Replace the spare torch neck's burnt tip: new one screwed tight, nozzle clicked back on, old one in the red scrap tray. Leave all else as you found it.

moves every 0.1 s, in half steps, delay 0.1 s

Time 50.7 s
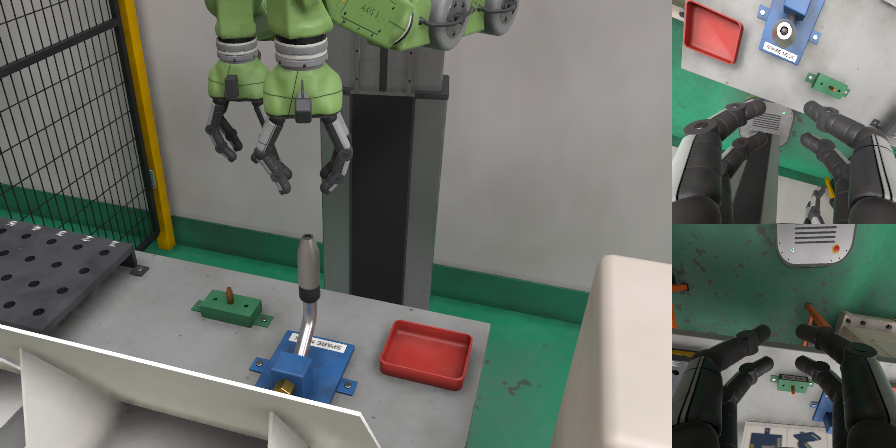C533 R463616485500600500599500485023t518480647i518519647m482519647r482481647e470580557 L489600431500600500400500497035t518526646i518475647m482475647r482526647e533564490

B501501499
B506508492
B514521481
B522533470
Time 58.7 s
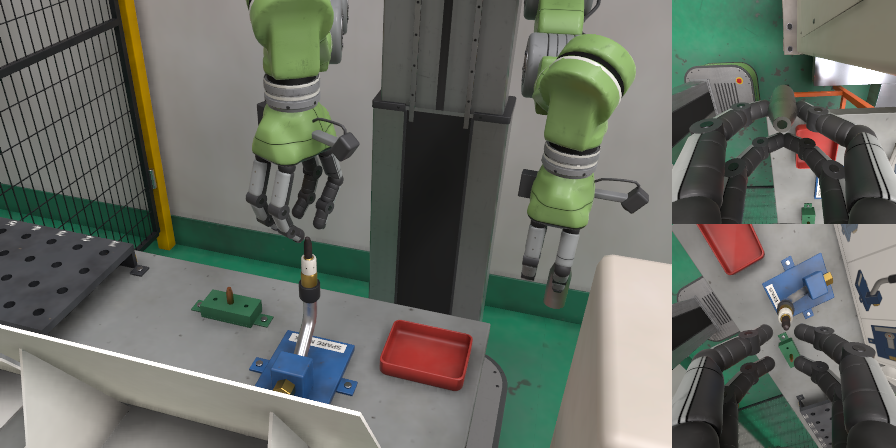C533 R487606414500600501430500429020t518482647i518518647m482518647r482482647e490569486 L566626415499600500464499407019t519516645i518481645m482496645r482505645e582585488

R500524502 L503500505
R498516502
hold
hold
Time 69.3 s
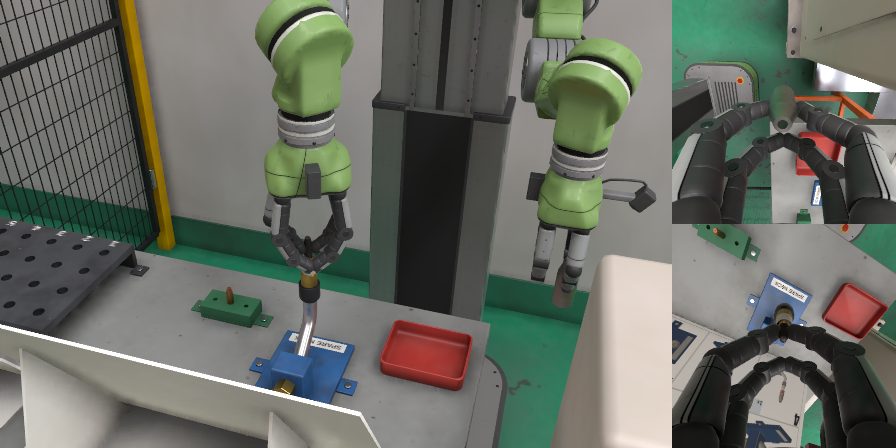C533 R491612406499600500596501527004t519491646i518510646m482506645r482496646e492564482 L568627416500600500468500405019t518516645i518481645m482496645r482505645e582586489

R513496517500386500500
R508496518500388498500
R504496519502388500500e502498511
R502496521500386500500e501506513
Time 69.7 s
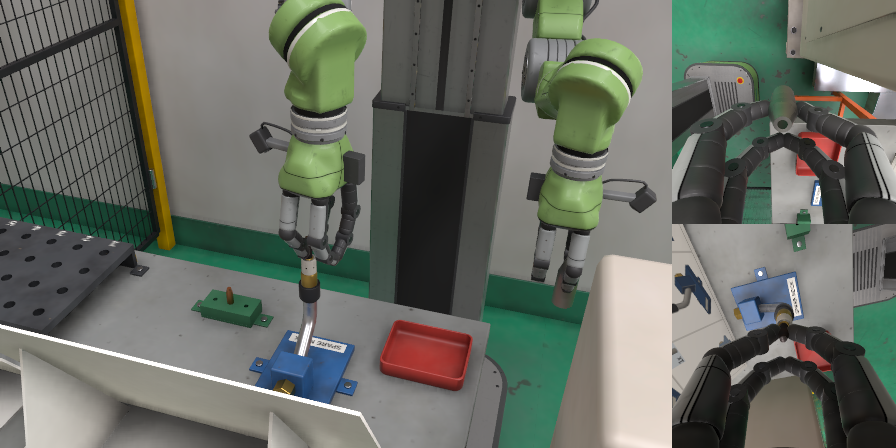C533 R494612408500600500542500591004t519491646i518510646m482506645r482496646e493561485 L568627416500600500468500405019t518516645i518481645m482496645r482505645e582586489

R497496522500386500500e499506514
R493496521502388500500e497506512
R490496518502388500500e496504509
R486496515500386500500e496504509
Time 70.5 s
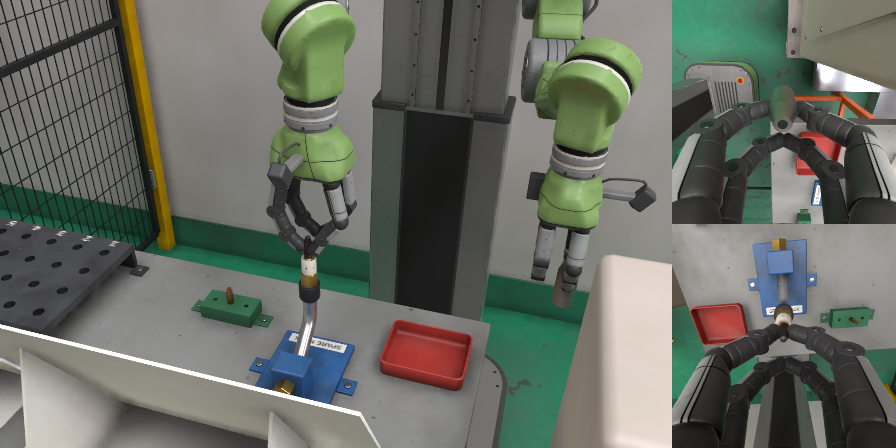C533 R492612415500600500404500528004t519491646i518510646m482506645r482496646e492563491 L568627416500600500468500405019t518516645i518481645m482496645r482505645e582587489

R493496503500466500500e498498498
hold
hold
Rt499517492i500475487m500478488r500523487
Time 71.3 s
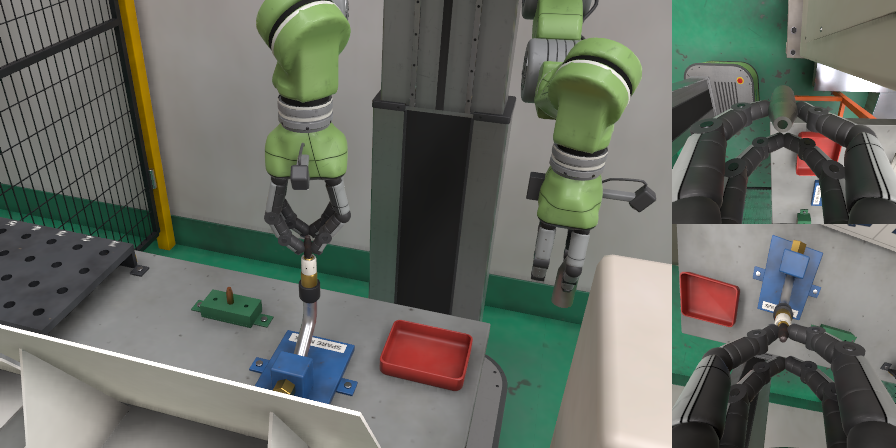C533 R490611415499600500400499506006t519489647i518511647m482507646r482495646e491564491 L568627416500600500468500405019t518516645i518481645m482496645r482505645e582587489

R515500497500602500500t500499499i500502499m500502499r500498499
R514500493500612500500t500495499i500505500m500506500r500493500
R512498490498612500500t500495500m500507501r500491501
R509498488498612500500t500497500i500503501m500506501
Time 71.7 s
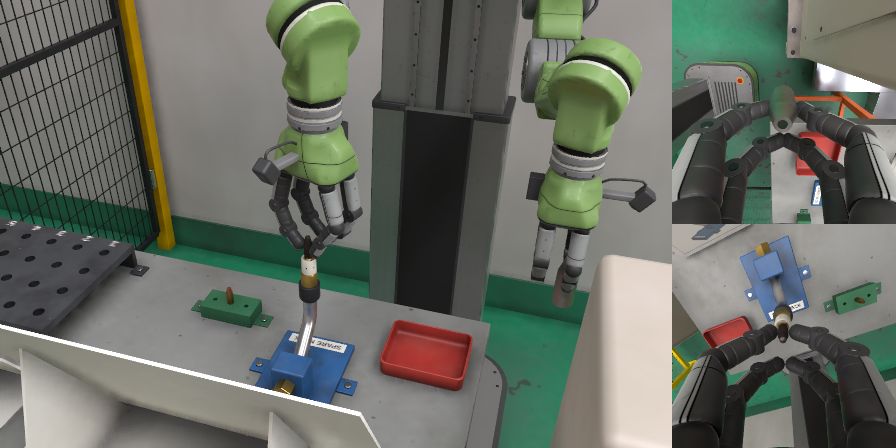C533 R493612413499600500428499570012t519486646i518514646m482510645r482491646e492568488 L568627416500600500468500405019t518516645i518481645m482496645r482505645e582587489

R505500487498614500500
R501498486498612500500t500501500r500498500e501508478
R499498485500612500500m500501500e500498482
R495498487500612500500e498498483
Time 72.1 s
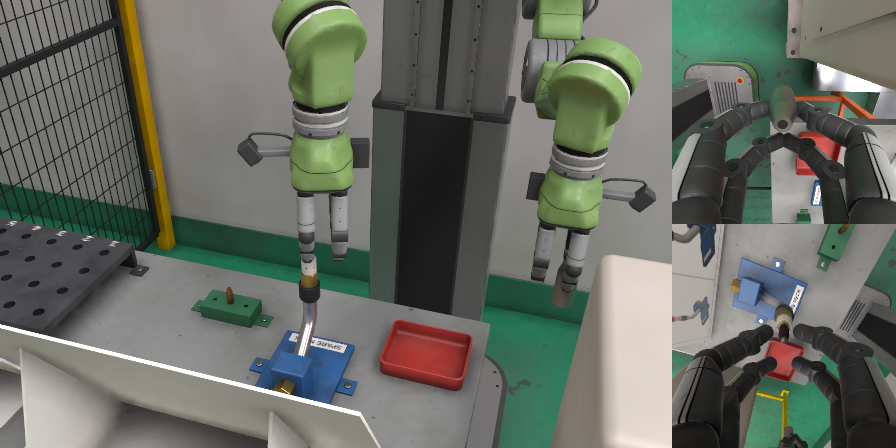C533 R495611410499600500506500600018t519483646i518517647m482515646r482484647e493571484 L568627416500600500468500405019t518516645i518481645m482496645r482505645e582587489

R490498490498614500500e495498487
R486498491498614500500
R485498493500612500500e492502488
R484500497500612500500e493498494
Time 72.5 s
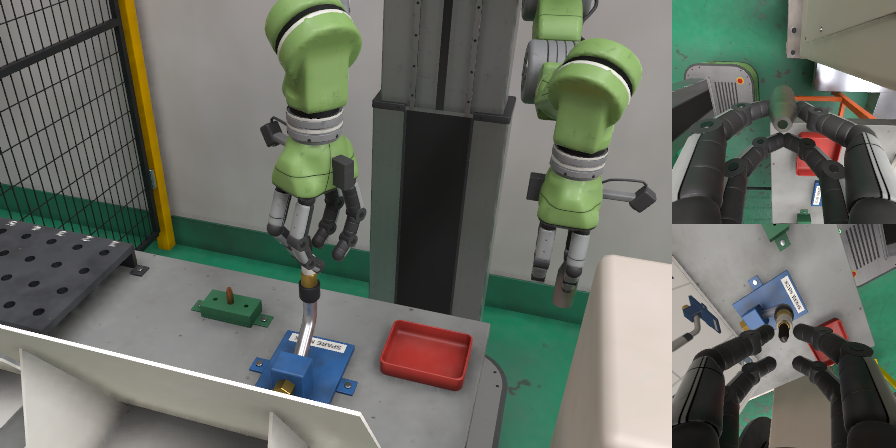C533 R493611407500600500580500560017t519484646i518517647m482516646r482484647e492571481 L568627416500600500468500405019t518516645i518481645m482496645r482505645e582587489

R484498501498614500500e492500498
R481498504498614500500e492504500
R482498508500612500500e491502502
R483500511500612500500e492500507
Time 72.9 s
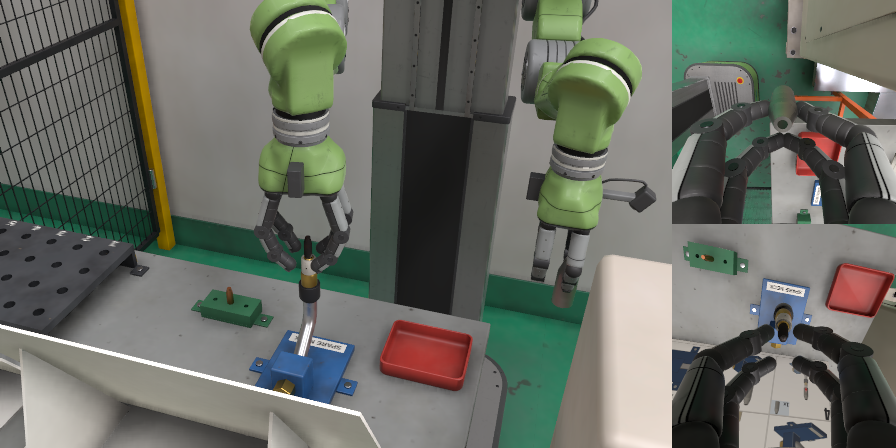C533 R489611406500600500597500477017t519484646i518517647m482516646r482484647e491571480 L568627416500600500468500405019t518516645i518481645m482496645r482505645e582587489

R487498514500612500500e494500507
R490498516500614500500e496502509
R492498519498614500500t500502500i500497500m500498500r500503500e497502512
R496498520498614500500t500504500i500494500m500496500r500505500e499498516 Le500500498
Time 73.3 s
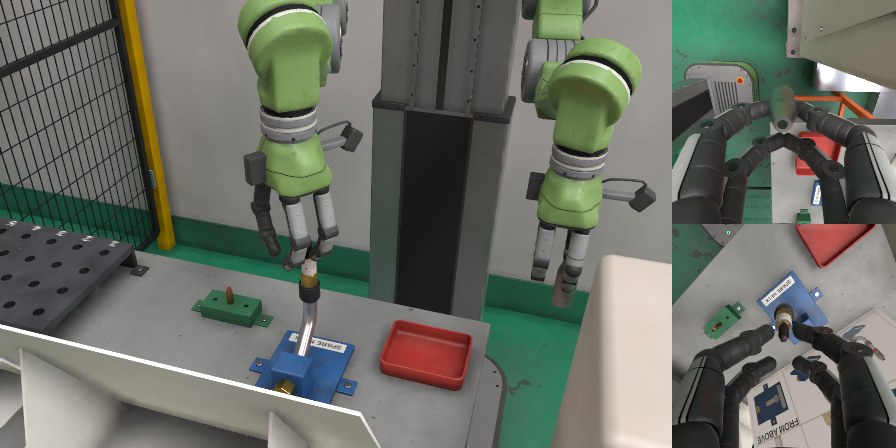C533 R486611408500600500546500411017t519484646i518517647m482516646r482484647e489571482 L568627416500600500468500405019t518516645i518481645m482496645r482505645e582587489

R500500520500608500500t500504500m500496500
R501500516500588500500t500504500i500494500m500496500r500505500
R501498513500564500500t500504500i500499499m500496500r500505500
R500500508500534500500t499500500i500499499m500496500r500505500
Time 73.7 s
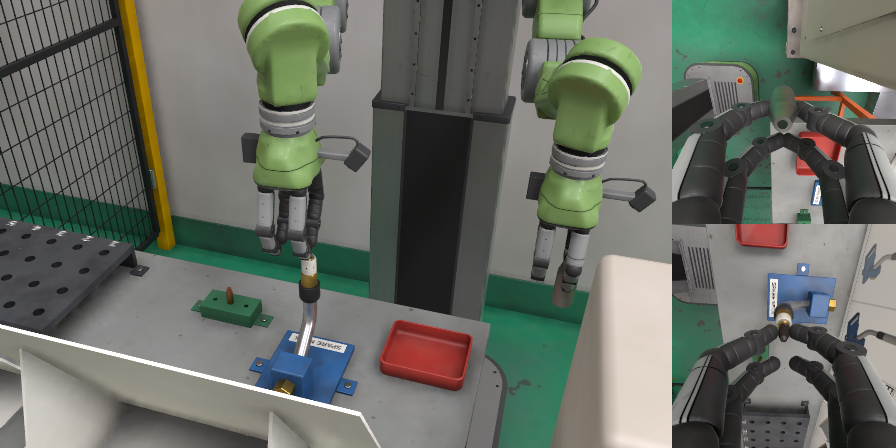C533 R486611412500600500470500405008t519488647i518512647m482512646r482489647e489573485 L568627416500600500468500405019t518516645i518481645m482496645r482505645e582587489

Rt500499500m500496500r500505500
R500498502m500495500r500504500
R500498502500494500500
R498498500500476500500t500509496i500488495m500490495r500511494
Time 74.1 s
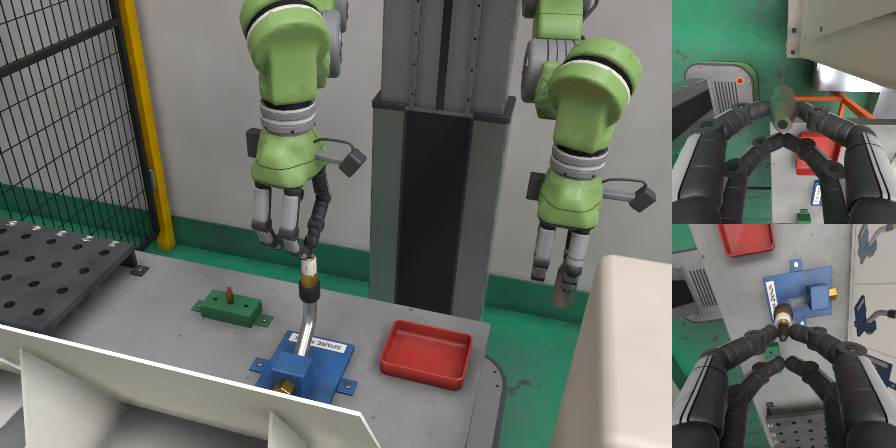C533 R486611412500600500456500410009t518487647i518512647m482508647r482494647e489574485 L568627416500600500468500405019t518516645i518481645m482496645r482505645e582587489

R497498495500452500500t500517492i500477488m500479487r500523486
R498498491500422500500t500522488i500469481m500471480r500531479
R501498488500398500500m500472482r500529481
R503496486500390500500t500520489i500470482
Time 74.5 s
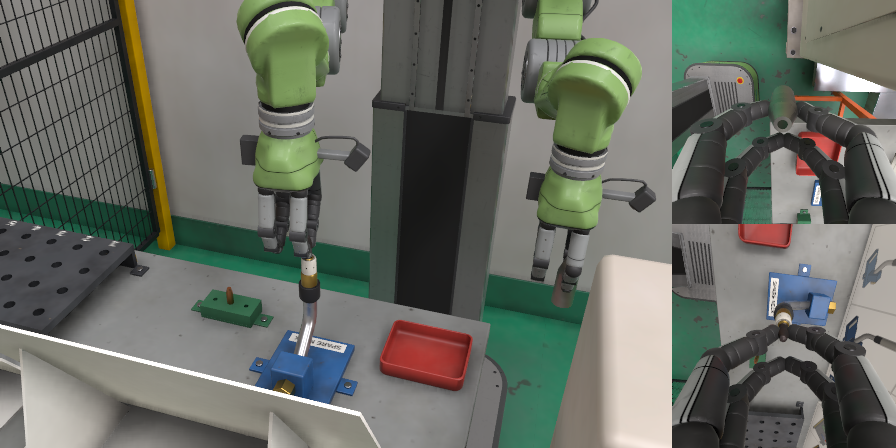C533 R485612411500600500491500400004t519490646i518510646m482506645r482496646e489572485 L568627416500600500468500405019t518516645i518481645m482496645r482505645e582587489

R507496487500388500500
R511496488500386500500
R512496490500386500500
R515496495500388500500
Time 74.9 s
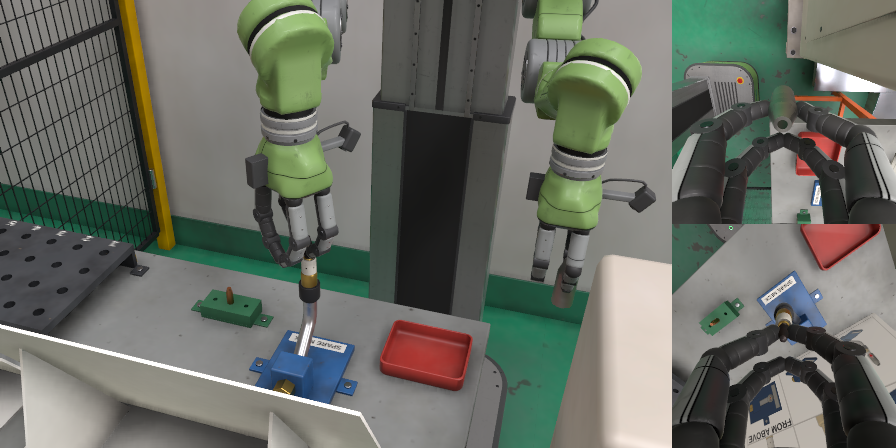C533 R487612407499600500569501428004t519490646i518510646m482505645r482496646e490567482 L568627416500600500468500405019t518516645i518481645m482496645r482505645e582587489

R517496498500386500500
R518496502500386500500
R517496506500388500500
R516496510500388500500
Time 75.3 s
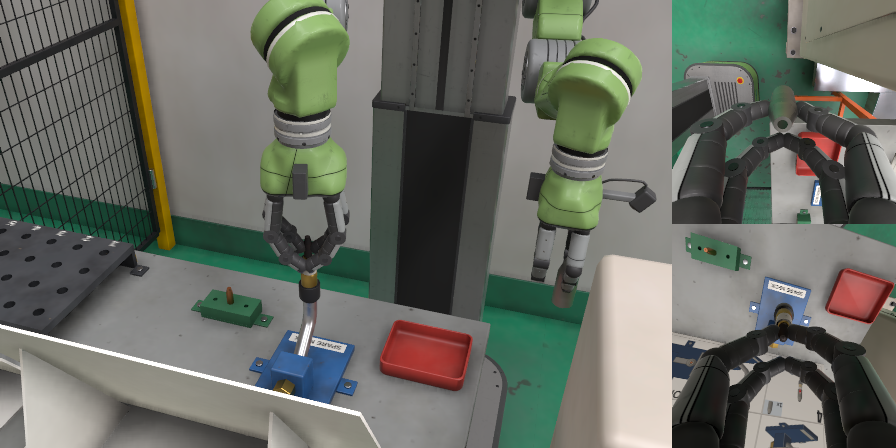C533 R490612406499600500600501506004t519490646i518510646m482505645r482496646e491563482 L568627416500600500468500405019t518516645i518481645m482496645r482505645e582587489

R514496513500388500500
R511496517502388500500e505498507
R508496518502386500500e502504509 Lt500467481i499548464
R504496519500386500500e502504511
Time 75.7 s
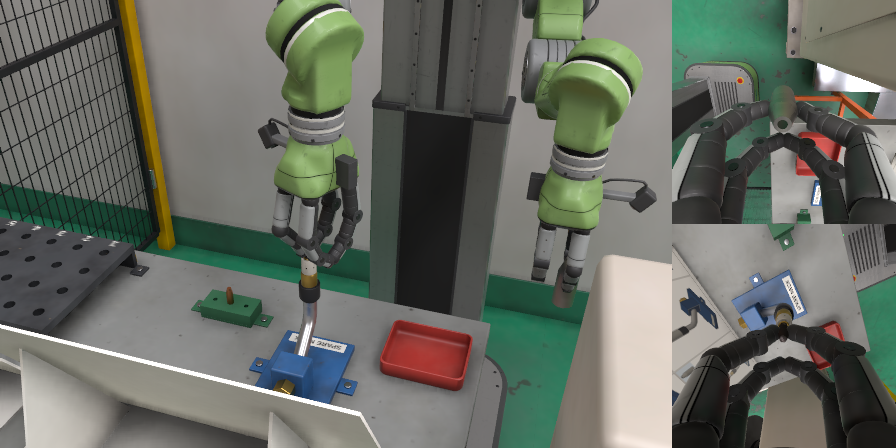C533 R494612407499600500560500580004t519490646i518510646m482505645r482496646e493561484 L568627416500600500468500405019t518516645i518481645m482496645r482505645e582587489

R502496521500388500500e501502515
R497496522502388500500e499498512 Le498502498
R494496519502386500500e497504512
R490496518500386500500e496508511
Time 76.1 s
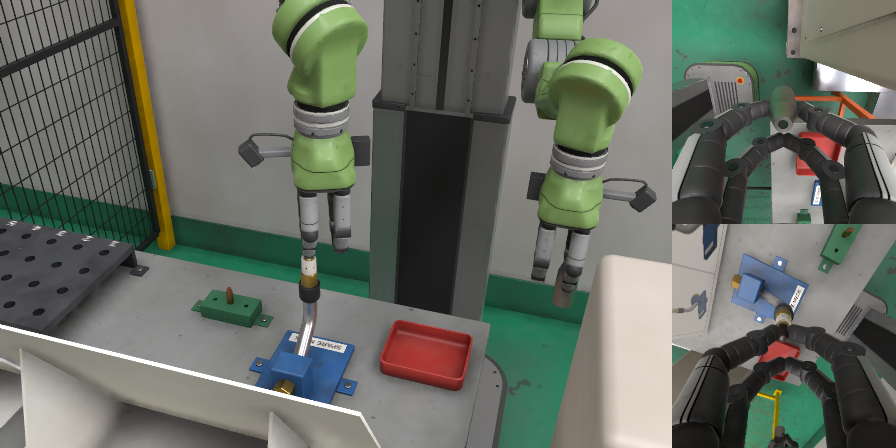C533 R495612411500600500478500598004t519490646i518510646m482505645r482496646e493562488 L568627416500600500468500405019t518516645i518481645m482496645r482505645e582587489

R486496515500388500500e496508509
R485496513500388500500e495504505
R483496511500390500500e495500505
R484496507500410500500e496500501
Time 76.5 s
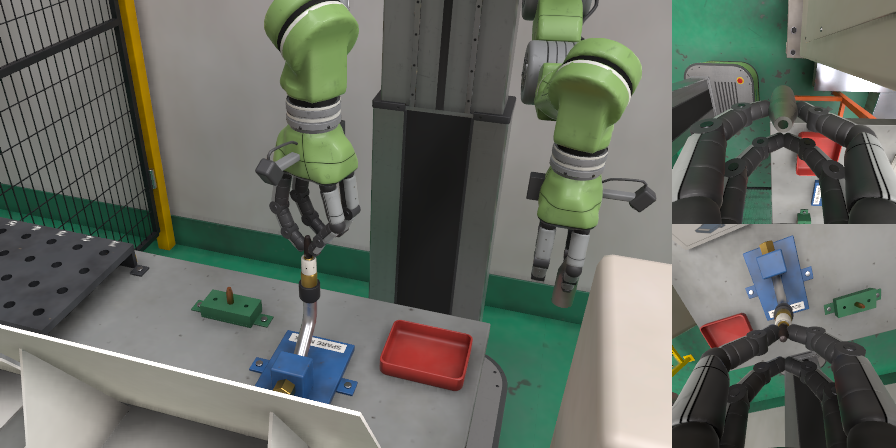C533 R492612414500600500412500547004t519490646i518510646m482505645r482496646e492564490 L568627416500600500468500405019t518516645i518481645m482496645r482505645e582587489

R489496504500436502500e497500497
R493496503500466502500e498500498
hold
hold
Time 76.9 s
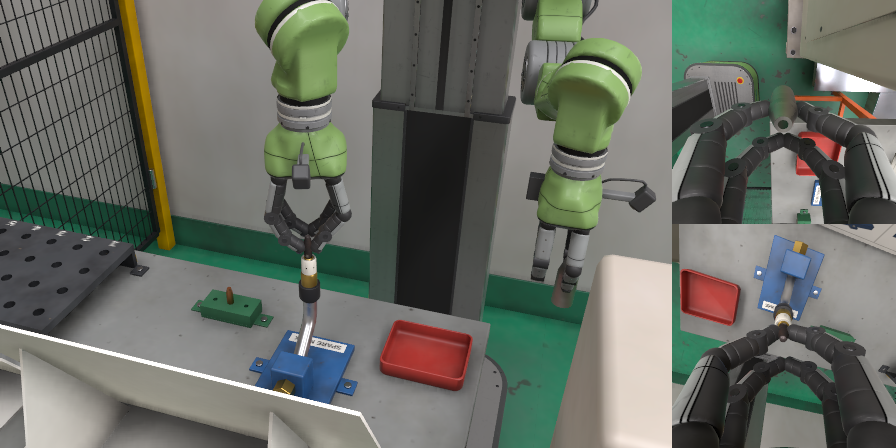C533 R490611415499600500400499498004t519490646i518510646m482505645r482496646e491564491 L568627416500600500468500405019t518516645i518481645m482496645r482505645e582587489

Rt500516493i500477488m500478488r500523487
R500498502500506500500t500505498i500492497m500492497r500508497
R503498503500524500500t500499500i500501500m500501500r500499500
R508498502498548500500i500501500
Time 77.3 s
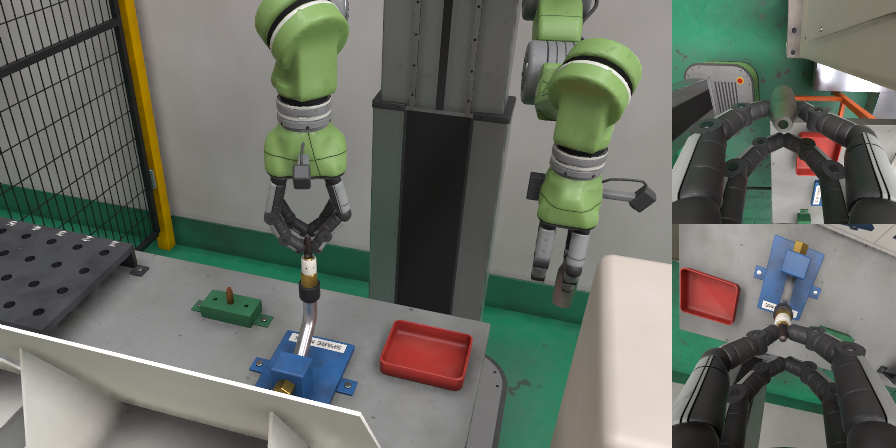C533 R490611415499600500400499499005t518489646i518510646m482506646r482495646e491564491 L568627416500600500468500405019t518516645i518481645m482496645r482505645e582587489

R511498498498578500500t500499499i500502499m500501499r500499499
R515500497500602500500t500498499i500502499m500502499r500498499
R514500493500612500500t500496500i500504500m500506500r500494500
R512498490500614500500t500495501m500507501r500491501
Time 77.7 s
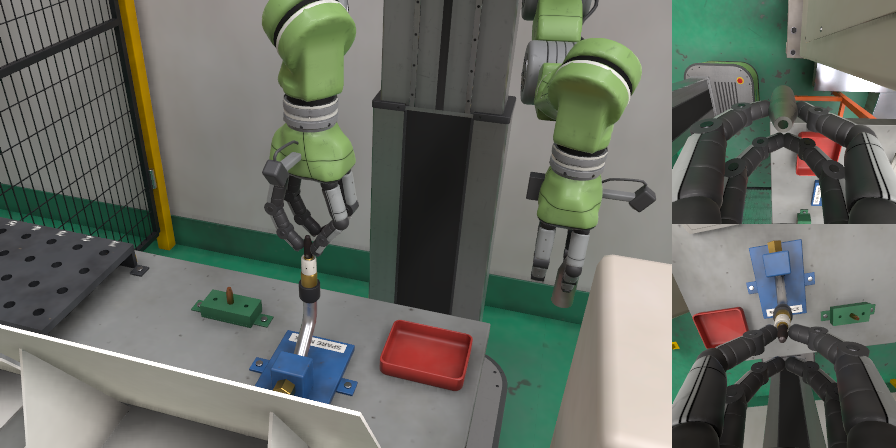C533 R492611414499600500415500552010t518487646i518512645m482508645r482493646e492567489 L568627416500600500468500405019t518516645i518481645m482496645r482505645e582587489

R509498488498612500500t500498501m500506501
R505500487498612500500m500504501e502510480
R501500486500614500500i500501501r500498500e500502482
R499498487500612500500e500502480 Le500492500
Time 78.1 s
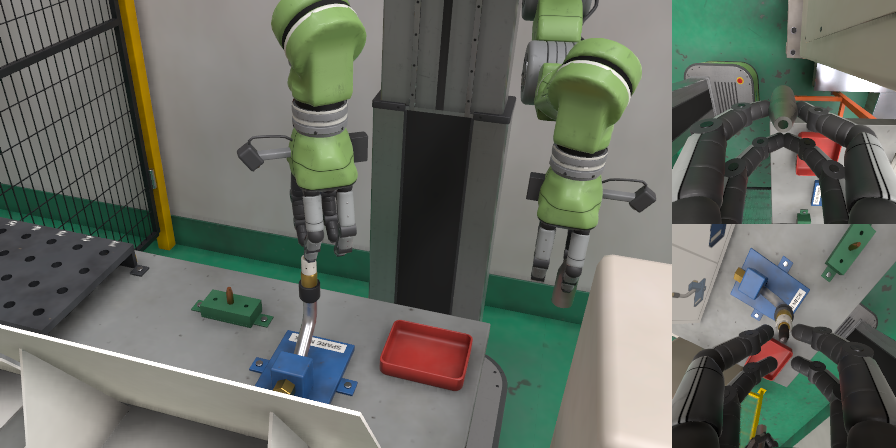C533 R494611411500600500485500599016t518483647i518516646m482515646r482485647e493570485 L568627416500600500468500405019t518516645i518481645m482496645r482505645e582587489

R495496487498612500500e498500483
R490498488498614500500e496502483 Le500494498
R486500491500614500500e495502487
R483498492498614502500e494502489 Le498498498
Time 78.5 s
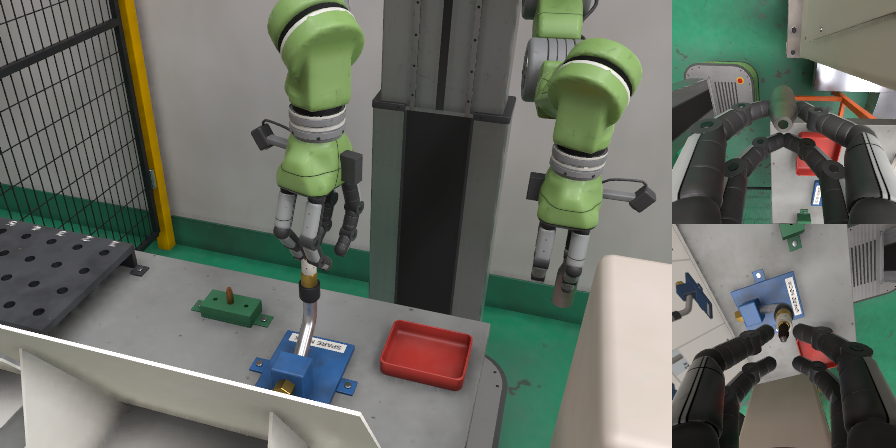C533 R494611407500600500565500576017t518484647i518516647m482516646r482484646e492571481 L568627416500600500468500405019t518516645i518481645m482496645r482505645e582586489

R484498497498612502500e493504492 Le498496498
R484498501498612500500e493500496
R483498504500612500500e492496500
R482500508500612500500e491498502
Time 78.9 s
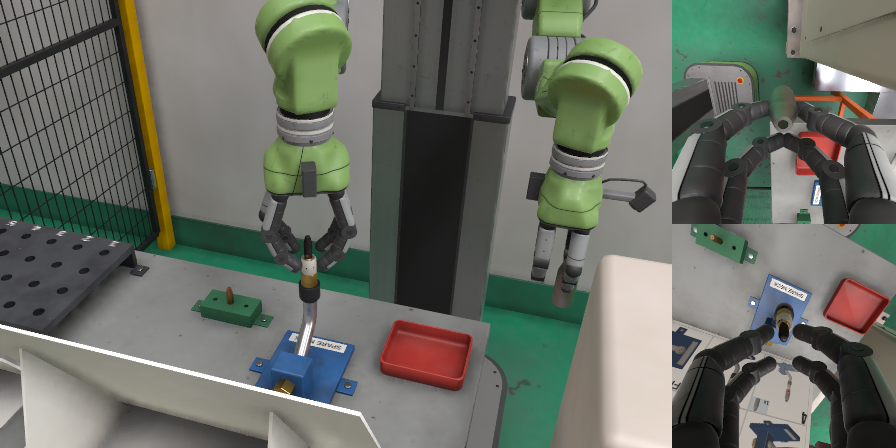C533 R490611406499600500600501499017t518484647i518516647m482516646r482484646e491571480 L568627416500600500468500405019t518516645i518481645m482496645r482505645e582586489

R483498511498612500500e493502505
R487498514498612500500e494502511 Le499506496
R488498516500614500500e495498513
R492500519500614500500t500503500i500497500m500497500r500502500e496500511
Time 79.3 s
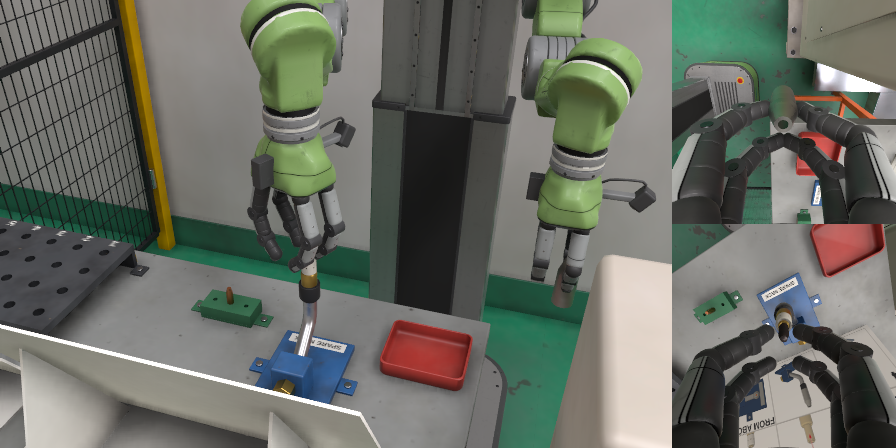C533 R487611407499600500564500423017t518484647i518516647m482516646r482484646e490571482 L568627416500600500468500405019t518516645i518481645m482496645r482505645e582586489

R496498520498614500500t500505500i500495500m500495500r500505500e499502512
R500498520498608500500t500505500i500494500e499504512
R501498516500588500500t500505500i500494500m500495500r500505500e500498510 Le498502498
R503498513500564500500t500501500i500494500m500495500r500505500e501500504
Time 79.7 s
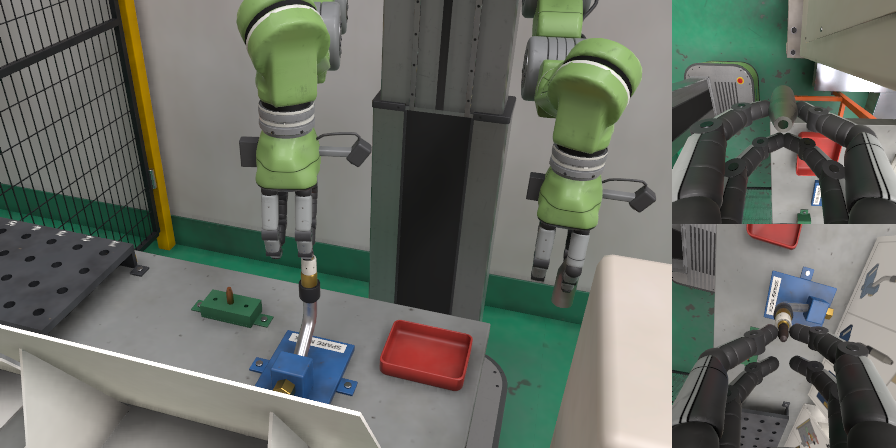C533 R486611411499600500485500401009t518488647i518513647m482512647r482487647e489571485 L568627416500600500468500405019t518516645i518481645m482496645r482505645e582586489

R503500507500534500500i500499499m500495500r500505500e500502500
Rm500495500r500505500
Rt500505498i500492497m500495498r500505498
R499498504500494500500t500514494i500480491m500484491r500516491
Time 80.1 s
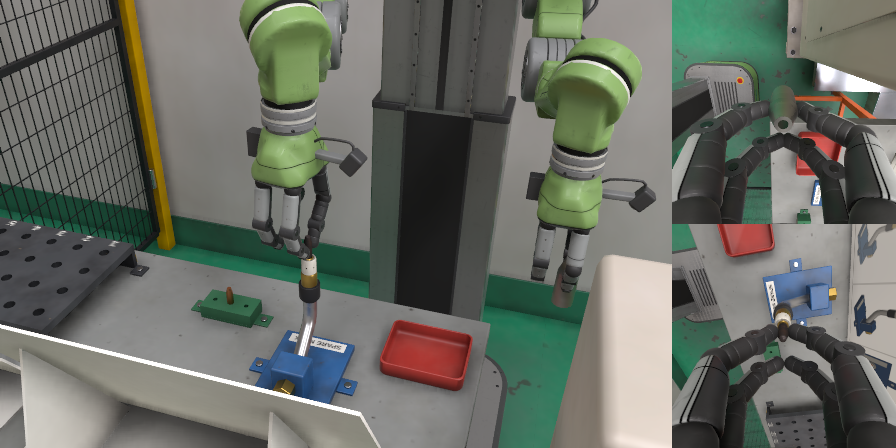C533 R486611412499600500456500410008t518488647i518512647m482507647r482493647e490571486 L568627416500600500468500405019t518516645i518481645m482496645r482505645e582586489

R498498500500476500500t500521489i500470484m500474484r500526484
R497498495500452500500t500523487i500466480m500472481r500528481
R498498491500422500500m500472482r500528482
R499498487500398500500t500522488
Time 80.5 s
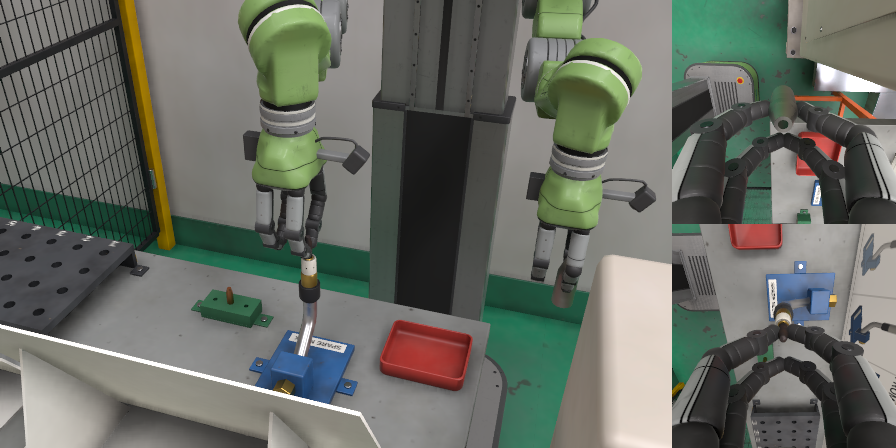C533 R486611411499600500474500404004t518490646i518510647m482505645r482495645e489570486 L568627416500600500468500405019t518516645i518481645m482496645r482505645e582586489

R503498486500390500500r500527483
R507496487500388500500
R510496490500386500500
R512498490500386500500
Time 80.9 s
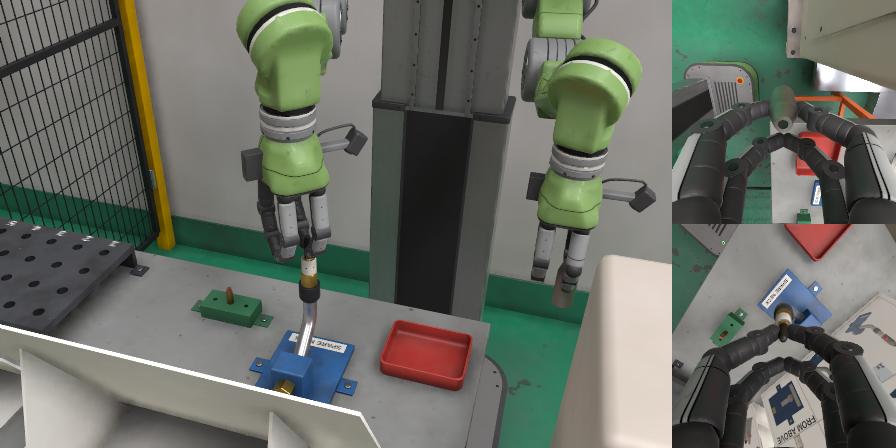C533 R486611408499600500552500415004t518490646i518510647m482505645r482495645e490566483 L568627416500600500468500405019t518516645i518481645m482496645r482505645e582586489

R513498495500388500500
R516496499500388500500
R516498501502386500500
R515498505502388500500e507494497
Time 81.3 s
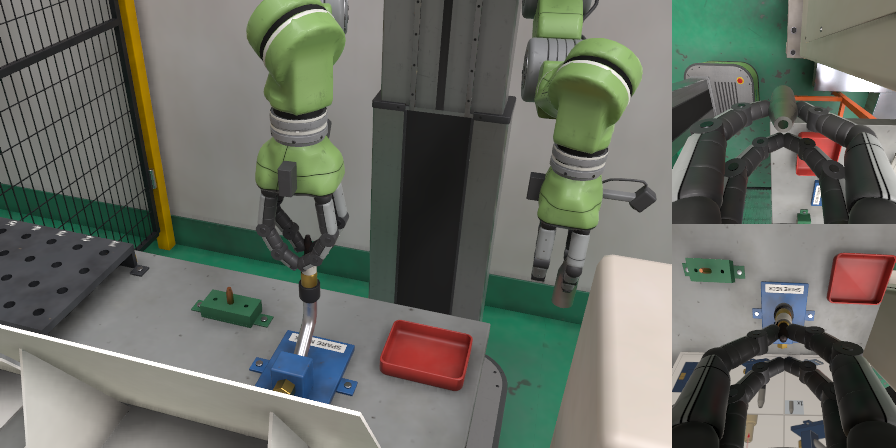C533 R490611406499600500599500484004t518490646i518509647m482505645r482495645e491561482 L568627416500600500468500405019t518516645i518481645m482496645r482505645e582586489

R514496509500388500500e505502503
R514498511500388500500e505504505
R511498515500386500500e504502509
R508496518500386500500e504504511
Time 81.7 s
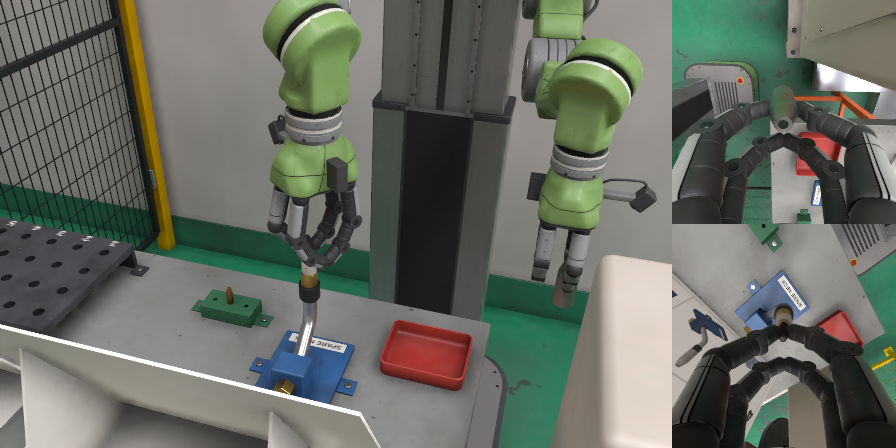C533 R493611407499600500576501565004t518490646i518510647m482505645r482495645e492561483 L568627416500600500468500405019t518516645i518481645m482496645r482505645e582586489

R504498519500386500500e501502513
R502498521502388500500e499500512
R498498520502388500500e499504512
R494498519500388500500e497508512
